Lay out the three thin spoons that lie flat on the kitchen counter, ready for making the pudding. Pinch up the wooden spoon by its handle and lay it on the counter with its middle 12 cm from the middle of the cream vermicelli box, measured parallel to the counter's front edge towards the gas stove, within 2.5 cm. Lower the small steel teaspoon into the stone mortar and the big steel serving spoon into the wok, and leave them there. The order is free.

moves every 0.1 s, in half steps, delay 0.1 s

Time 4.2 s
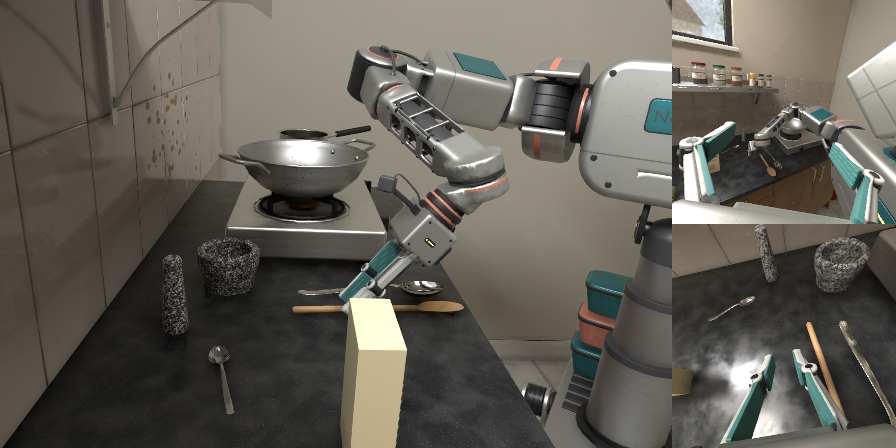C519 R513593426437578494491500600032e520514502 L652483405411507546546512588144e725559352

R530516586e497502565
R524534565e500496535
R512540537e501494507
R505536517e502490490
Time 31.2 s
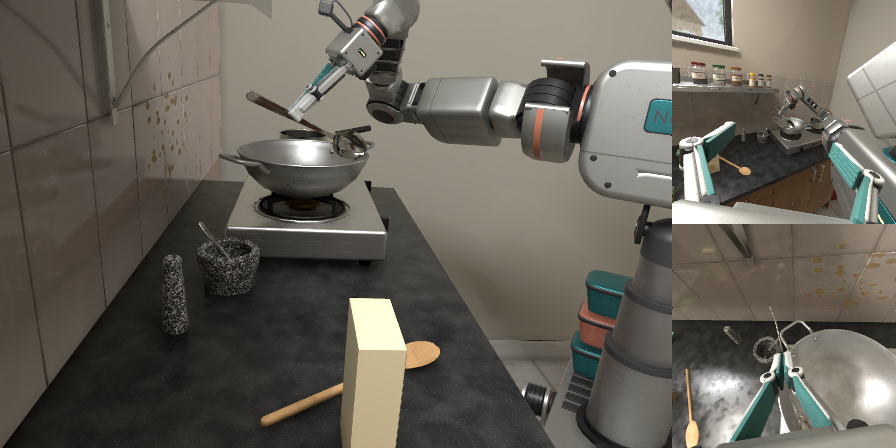C519 R483531489434573482470496595002e535531567 L652483405411507546546512588144e725559352

R438530580492492524500e586562587
R442556576495494512500e583550574
R453568567500498500500
R468564554503500492500
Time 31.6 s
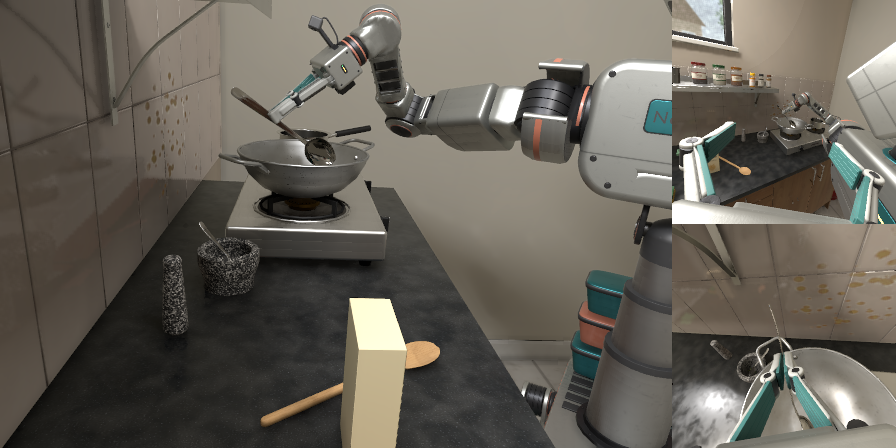C519 R472537503426563476466496594002e548541581 L652483405411507546546512588144e725559352

R478552539503500489500
R486534523502502490500
hold
R500504503
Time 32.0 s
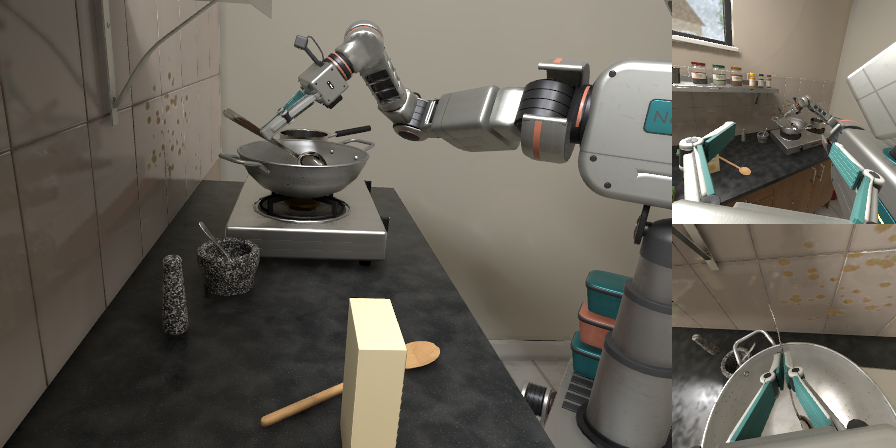C519 R468545510430568477466496594002e554544585 L652483405411507546546512588144e725558352

hold
hold
hold
R493510498503500492500
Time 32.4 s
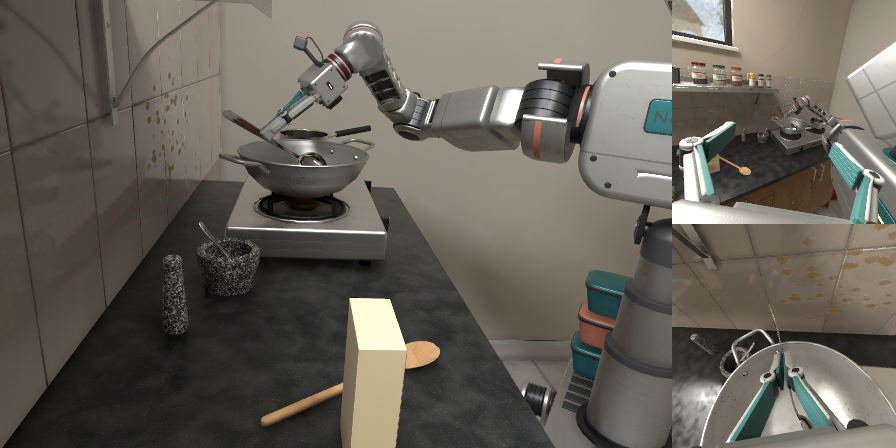C519 R468545510430568478467496594002e554544585 L652483405411507546546512588144e725559352

R488520495506500486500
R482528492508500479500
R481528493508500479500
R485522495507500483500
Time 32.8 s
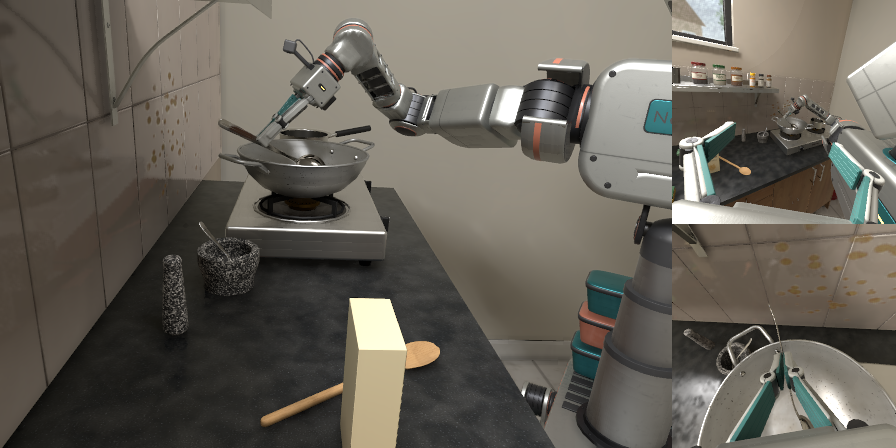C519 R466549509437575480466496594002e551541583 L652483405411507546546512588144e725559352

R489516497503500489526
hold
hold
hold
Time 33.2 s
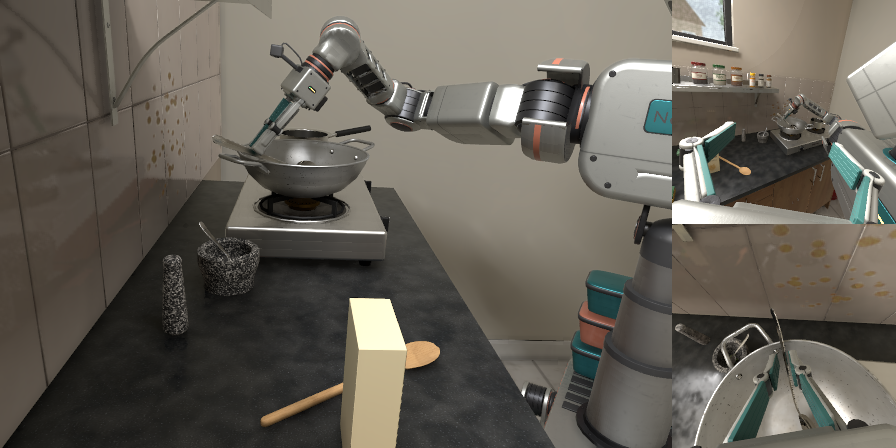C519 R464552509442579482466496594030e547538581 L652483405411507546546512588144e725559352

hold
hold
hold
hold
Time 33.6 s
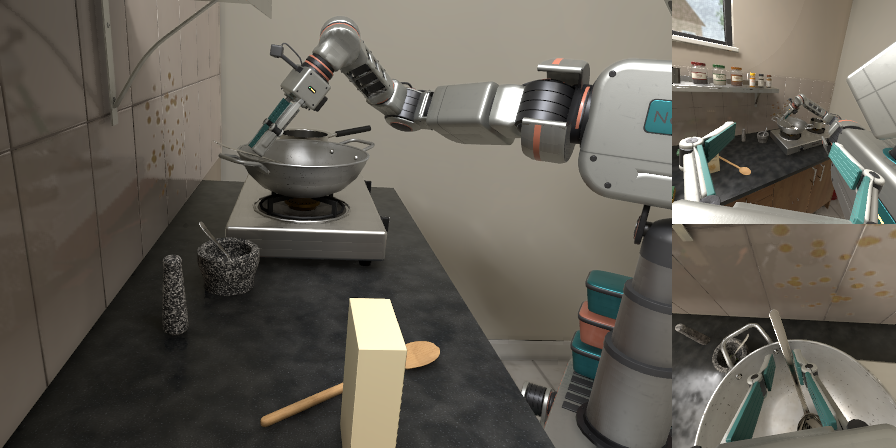C519 R464552509442579482466496594032e547538581 L652483405411507546546512588144e725559352

R508488503
R517472507500500503500e503508500
R536448513497500508500e512508508
R554430518495500512500e523508520
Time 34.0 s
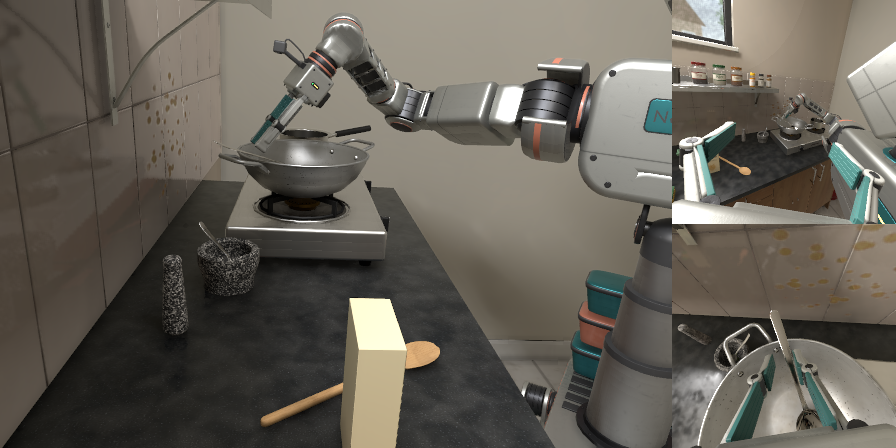C519 R466549510441578482466496594032e548538581 L652483405411507546546512588144e725558352

R568426525495500515500
R569432526495500515500e538500530
R557448521495500512500e534496526
R540466515497500508500e523496517
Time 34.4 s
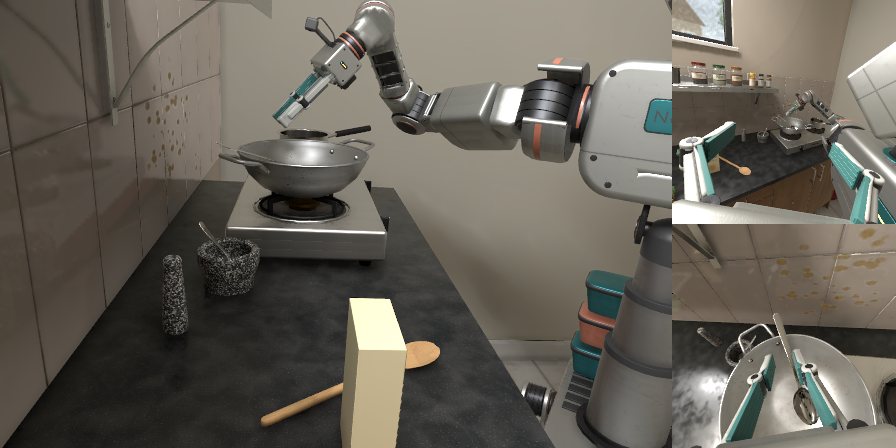C519 R477536514433572479467496594032e553540585 L652483405411507546546512588144e725559352

R521484508
hold
hold
hold
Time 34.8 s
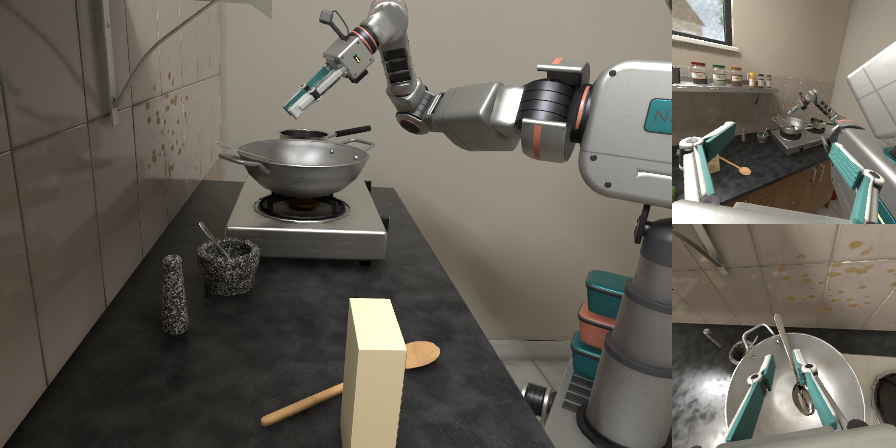C519 R481533515432570478467496594032e556540588 L652483405411507546546512588144e725559352

hold
hold
hold
hold
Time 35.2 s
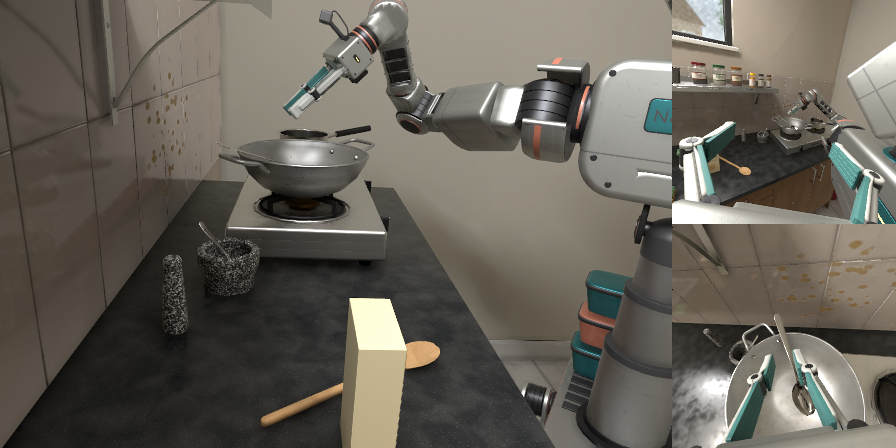C519 R481533515432570478467496594032e556540588 L652483405411507546546512588144e725559352

hold
hold
hold
hold
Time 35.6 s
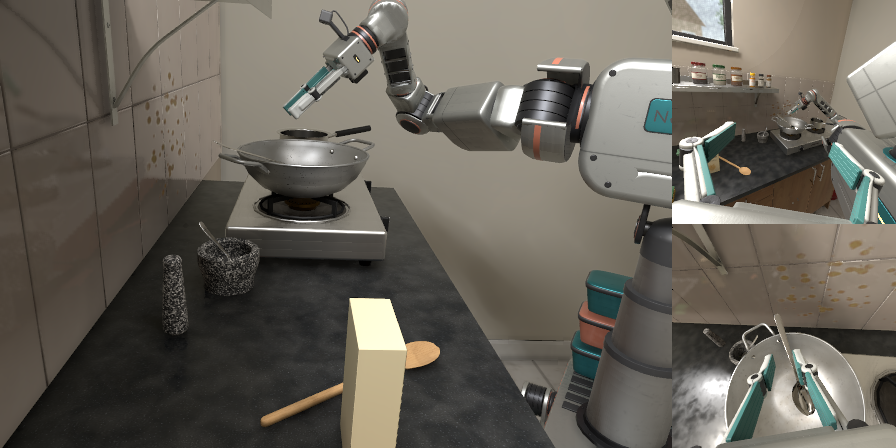C519 R481533515432570478467496594032e556540588 L652483405411507546546512588144e725559352

done
